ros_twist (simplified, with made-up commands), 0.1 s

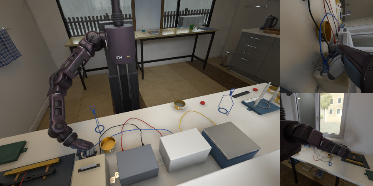R 585 -270 37, 61 2 -79, -1 100 2, 7, tips 15 24 91, 15 49 92, 5 38 53, -9 36 47, -19 35 43. Base. Camera 928 -95 616, -79 19 -58, 26 97 -4

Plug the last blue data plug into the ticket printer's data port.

twist: {linear: {x: 0.000, y: 0.000, z: 0.000}, angular: {x: 0.00, y: 0.00, z: 0.00}}
gripper: {position: 0.000}
thumb: {thumb_x: 0.001, thumb_y: 0.040, thumb_z: -0.030}
index: {index_x: 0.010, index_y: -0.021, index_z: -0.040}
middle: {middle_x: 0.000, middle_y: 0.000, middle_z: 0.000}
ring: {ring_x: 0.000, ring_y: 0.000, ring_z: 0.000}
little: {little_x: 0.000, little_y: 0.000, little_z: 0.000}
cmd_vel: {linear: {x: 0.000, y: 0.000}, angular: {z: 0.00}}
